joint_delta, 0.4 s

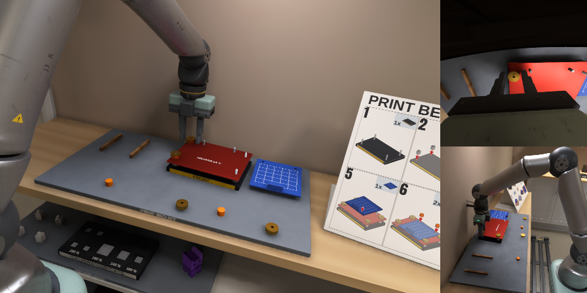R joints 21 23 8 102 -4 55 -11, 525 -128 913, 0 -1 -100, -1 -100 1, 34. Torso joints 425. Camera -142 -354 1261, 87 18 -46, 25 -96 9

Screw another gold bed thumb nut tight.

R599510625499440509038500
